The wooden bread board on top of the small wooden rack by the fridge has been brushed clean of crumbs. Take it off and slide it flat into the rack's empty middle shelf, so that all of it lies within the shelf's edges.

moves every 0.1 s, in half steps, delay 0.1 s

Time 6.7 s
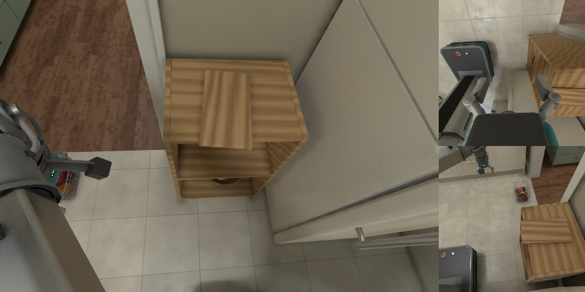C562 R447604279500600500493500600070e462555259

hold
R529500502508508498500
R574498505522520493500
R604494508529528493500
R609490508532530492500
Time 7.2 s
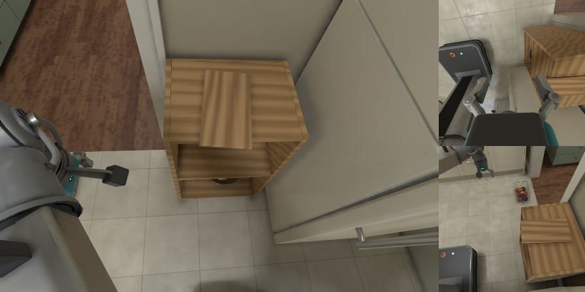C562 R460603280505599513505487599070e473555253

R609488508532532490500
R609484508532532490500
R611480509532530490500
R611478509532530490500
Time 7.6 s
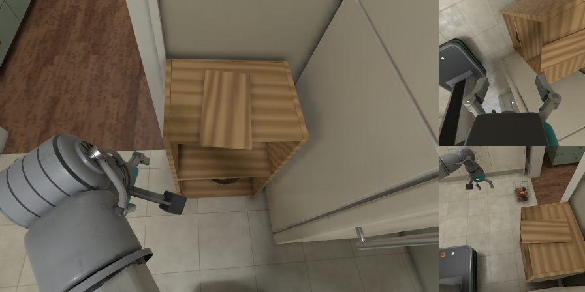C562 R484600281517593533525463589070e490555244

R609474508532530490500
R609472508532532490500
R611470509532532490500
R611466509532530490500
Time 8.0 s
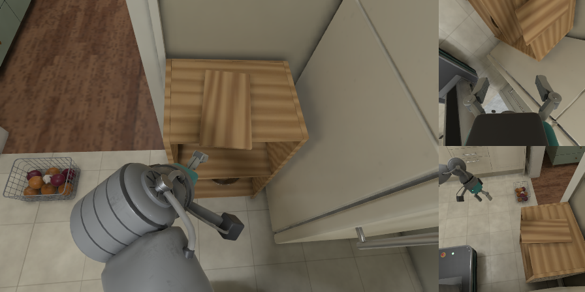C562 R508595283532581548541442570070e504555237

R582472507525524491500
R537486504
hold
hold
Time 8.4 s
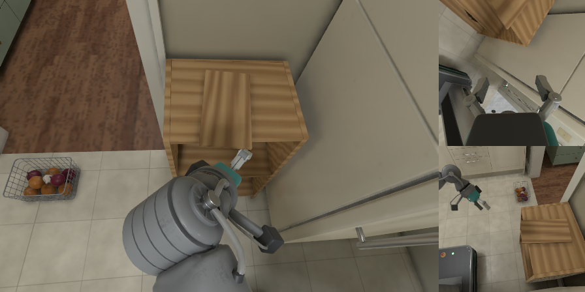C562 R519591283540574553545433559070e510555235

R500496504504498497500
R503478529517488493500
R506456553533476488500
R505442566542470486500
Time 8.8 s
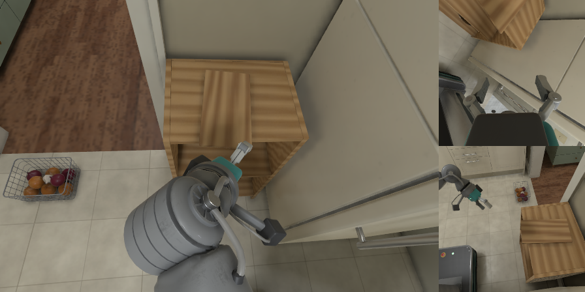C562 R519588288539568562539427556070e510555235

R505436571544468485500
R505432571544468485500
R506428565544468485500
R509424559546468486500
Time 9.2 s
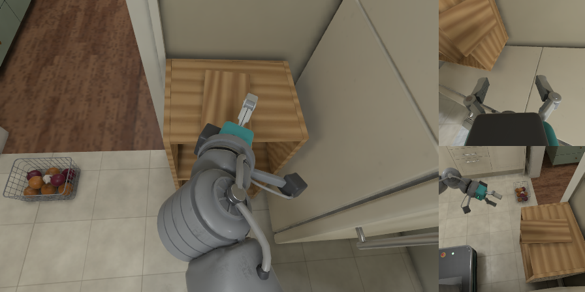C562 R521573304526537589517407533070e517555237

R511422556544470485500
R508432549539474487500
R504440543533476488500
R504448539530480491500
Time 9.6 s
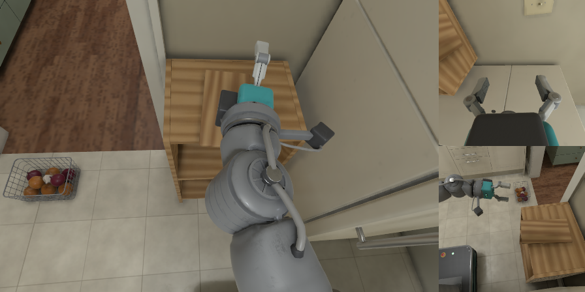C562 R523559315509508599503400508070e525555242

R503468524519488494500
hold
hold
hold
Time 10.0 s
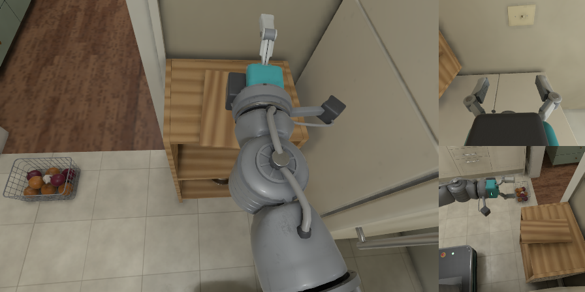C562 R523555318504500600500400500070e527555245

hold
R500502500
R500510500
R500516500e502516501
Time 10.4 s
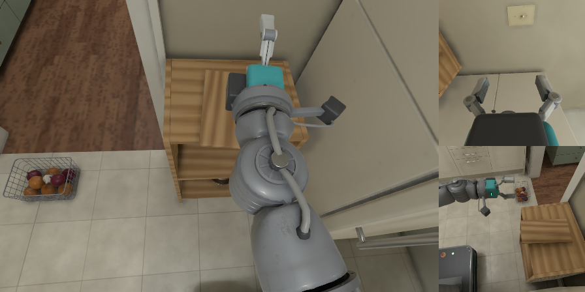C562 R523555318504500600500400500070e527555245

R500522500e502522501
R500530500e502528501
R500536500e502536501
R500542500e500540500
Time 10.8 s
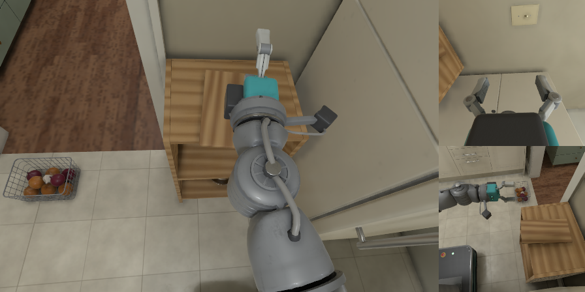C562 R523562318504500600500400500070e527562245

R500548500e500542500
R500554500e500544500
R500556500e500544500
R500552500e500544500
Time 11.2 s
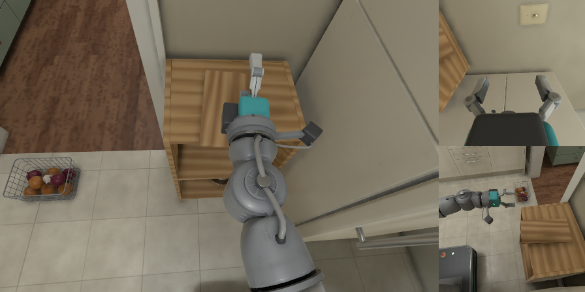C562 R523571318504501600500400501070e527569245

R500550500e500544500
R500552500e500544500
R500550500e500544500
R500552500e500544500
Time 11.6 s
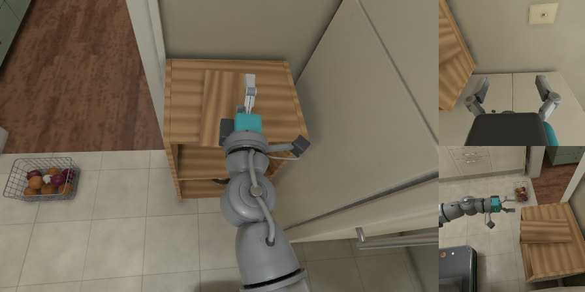C562 R523583318504502600500400502070e527582245

R500552500e500544500
R500550500e500544500
R500550500e500544500
R500552500e500544500
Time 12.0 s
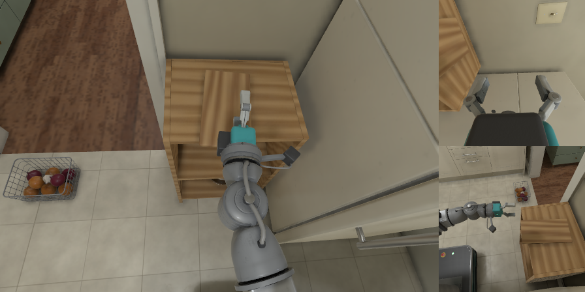C562 R523593318504502600500400502070e527592245

R500548500e500544500
R500548500e500544500
R500550500e500544500
R500552500e500544500
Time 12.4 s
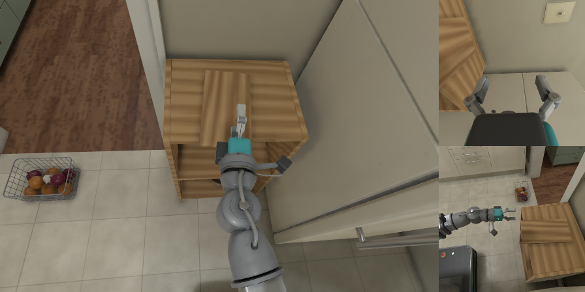C562 R523603318504502600500400502070e527602245

R500552500e500544500
R498550499e500544500
R498550499e500544500
R500550500e502544501
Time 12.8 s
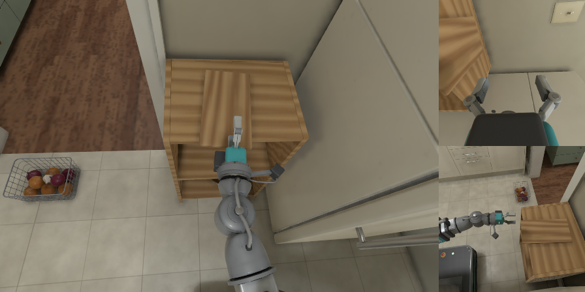C562 R523613318504502600500400502070e527612245

R500550500e502544501
R500550500e502544501
R500552500e502544501
R500550500e502544501
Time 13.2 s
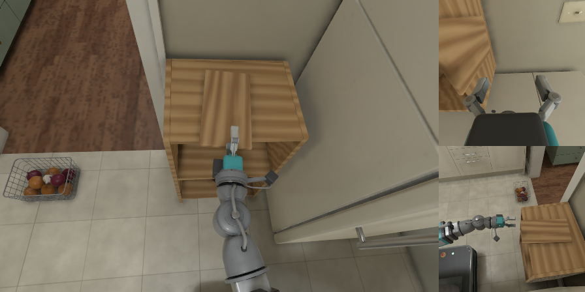C562 R523623318504502600500400502070e527622245

R500552500e500544500
R500552500e500544500
R500550500e502544501
R500550500e500544500
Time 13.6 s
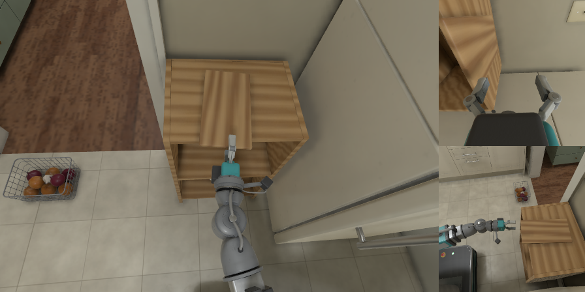C562 R523632318504502600500400502070e527629245

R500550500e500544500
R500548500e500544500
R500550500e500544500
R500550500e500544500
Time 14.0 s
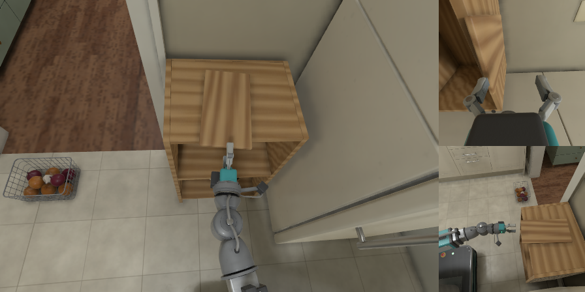C562 R523643318504502600500400502070e527642245

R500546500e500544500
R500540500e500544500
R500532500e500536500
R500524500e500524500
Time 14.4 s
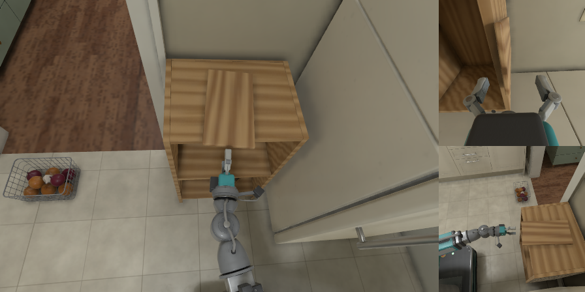C562 R523651318504500600500400500070e527651245

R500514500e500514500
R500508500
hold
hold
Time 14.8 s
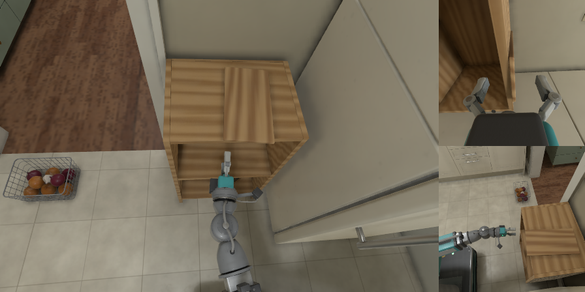C562 R523653318504500600500400500070e527653245

hold
R540500519500504500479
R580500538500508500469
R591500546500508500500
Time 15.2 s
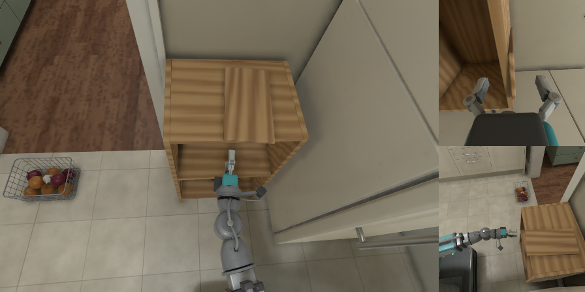C562 R532653322507500600500400500068e533653248

R579500542500508500460
R561500539500506500500
R540500535500504500500
R518500521
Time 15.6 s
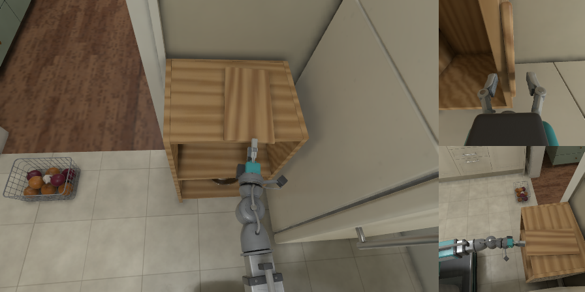C562 R545653330511500599500400500036e542653257

hold
hold
R500500500500500500472
R500500500
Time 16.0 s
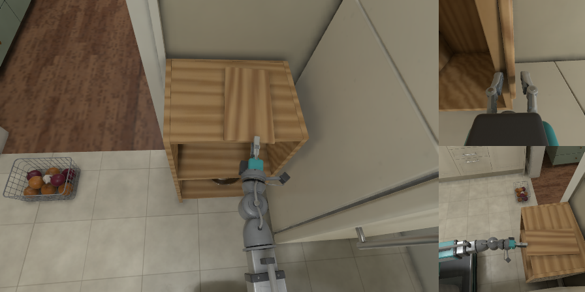C562 R546653331511500599500400500027e543653258

hold
hold
hold
hold
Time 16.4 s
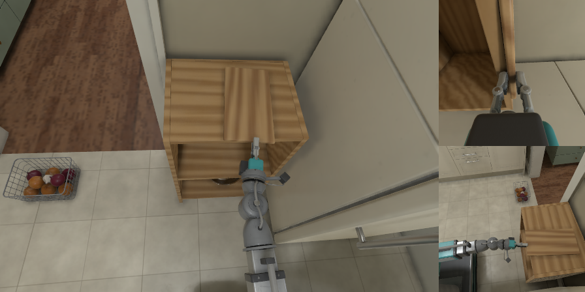C562 R546653331511500599500400500012e543653258

hold
hold
R496498486500502500500
R488498467500506500500
R483498450500508500500
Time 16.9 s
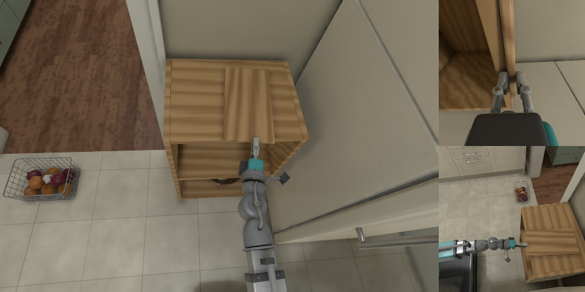C562 R545653329512500599500400500012e541653255

R482500445500508500500
R485500456500506500500
hold
R499500497
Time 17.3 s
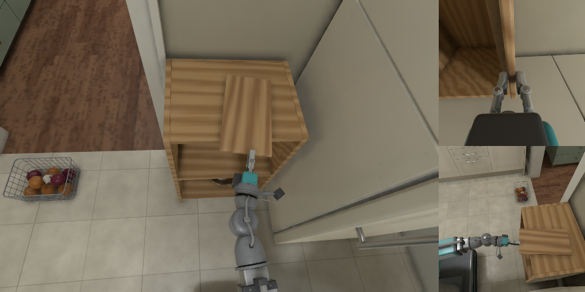C562 R542653319518500598500400500012e537653246

hold
hold
R500498500500500500516
hold
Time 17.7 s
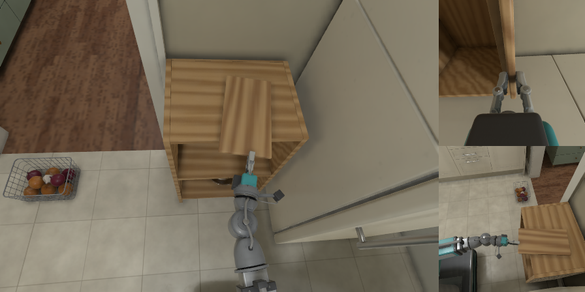C562 R542653319518500598500400500012e537653247

hold
hold
R500500500
hold
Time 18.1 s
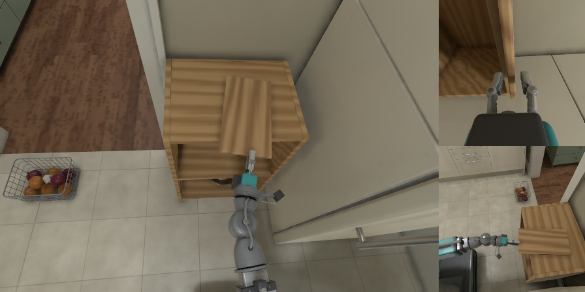C562 R542653319518500598500400500028e537653247

R494500511500498500500
R489500530500494500500
R483500545500490500500
R482500547500490500500
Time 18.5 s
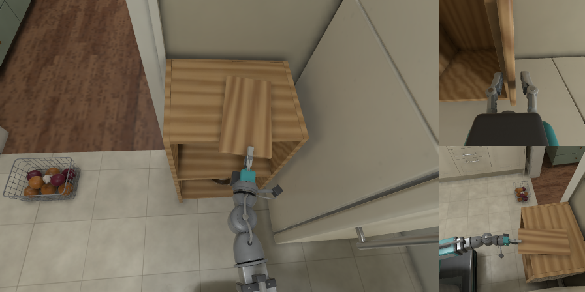C562 R540653325514500599500400500028e537653252

R486500535500492500500
R493500517
hold
R501498498500500500472
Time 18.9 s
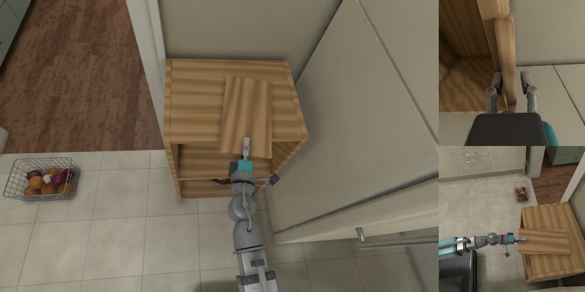C562 R538653330511501599500400501028e537653256

hold
R500500500
R500500500500500500500
hold
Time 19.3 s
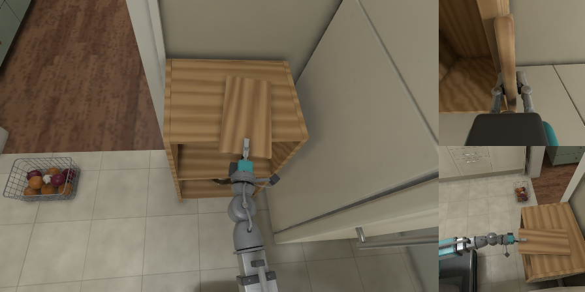C562 R538653330511500599500400500012e537653256

hold
hold
hold
R499490493507500499500
R498480487512500499500
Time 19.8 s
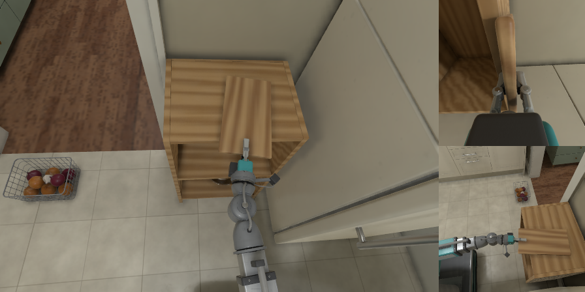C562 R538653330510500599500400500012e537653256

R498476483514500499500
R498474483514500499500
R498480490
hold
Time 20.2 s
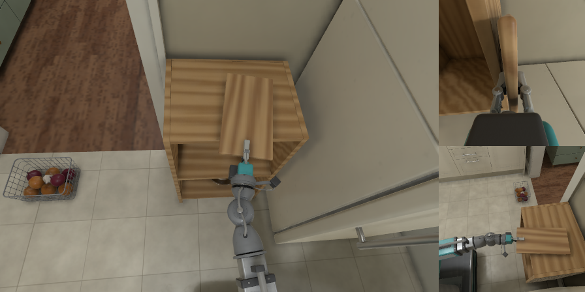C562 R538649326510492599499400492012e537653253

R500494500
R500494500505500498500
hold
hold
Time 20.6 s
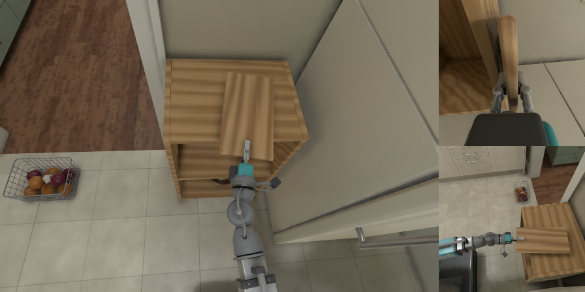C562 R538649326510491599499400491012e537654253

R486494470504514500500
R474494443504526500500
R467496430503528499500
R468496433503528499500
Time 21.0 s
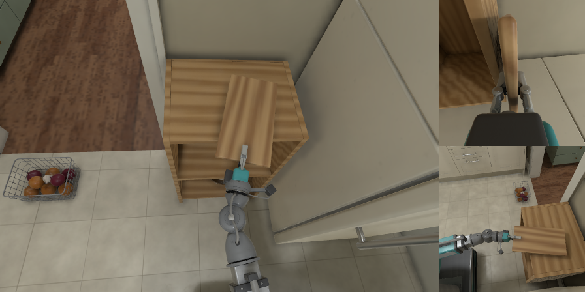C562 R534649319523491597498400491012e527654245

R468494433504528500500
R468494433504526500500
R467496430503528499500
R463496428503528499500
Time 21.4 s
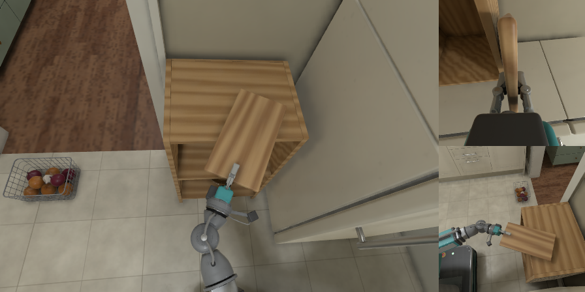C562 R528649306541491591497400492012e517654238

R463496428503528499500
R463496426501528498500
R463496424501526498500
R464496419503526499500
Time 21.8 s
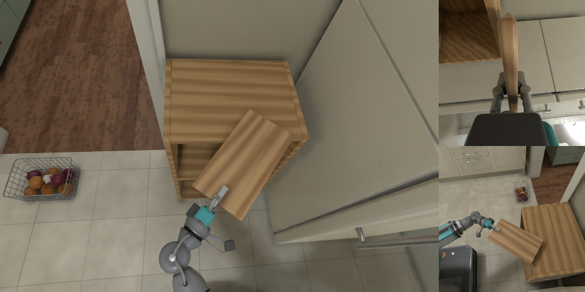C562 R519650288563493578496400494012e500654227

R465496420503528499500
R466496428501526498500
R479496455501516498500
hold
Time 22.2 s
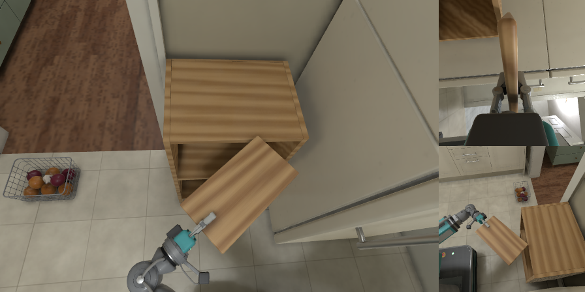C562 R511651272577494564496400496012e490654221

hold
hold
R500494500502500496500
hold
R498496499
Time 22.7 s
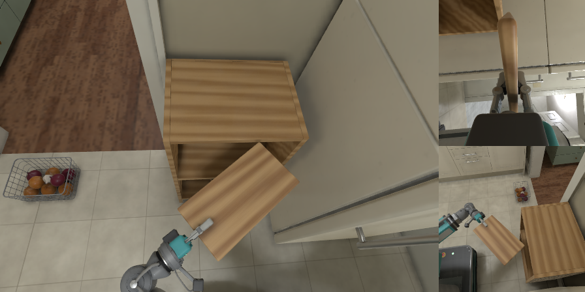C562 R511651271577494563495400496012e490654221

R498502499
R500510500e500514500
R502518501502500496500e500522500
R500528500e500532500
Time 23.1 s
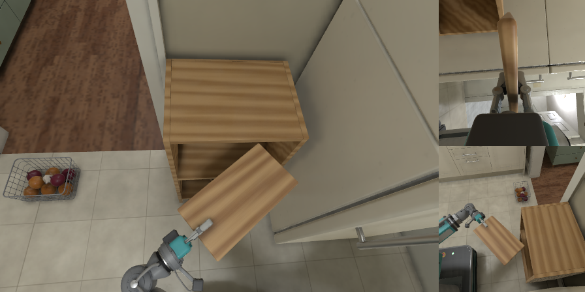C562 R511654271577493563495400496012e490657221

R500536500e500540500
R500542500e500544500
R500550500e500544500
R500552500e500544500
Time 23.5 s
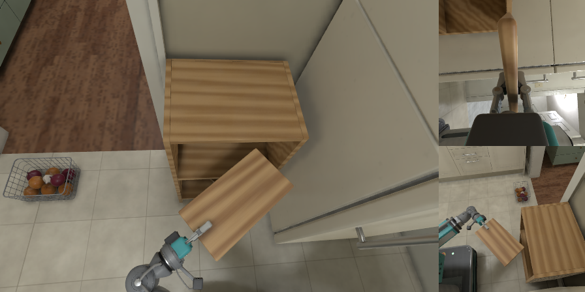C562 R511664271577494564496400497012e490666221

R500550500e500544500
R500548500e500544500
R500546500e500544500
R500544500e500544500
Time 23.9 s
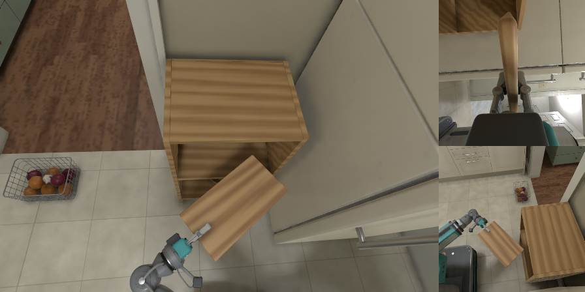C562 R511674271577496564497400498012e490676221

R500544500e500544500
R501544498e500544500
R501544498e500544500
R500546500e500544500
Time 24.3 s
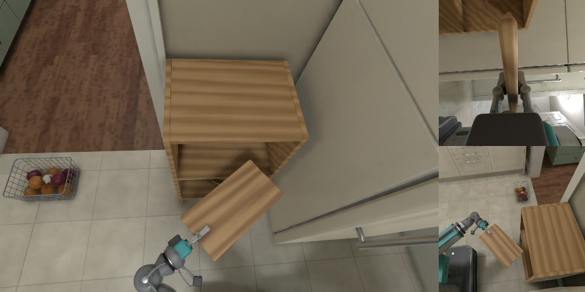C562 R511684271577495564496400497012e490686221

R500546500e499544502
R500544500e500544500
R500544500e500544500
R500546500e499544502
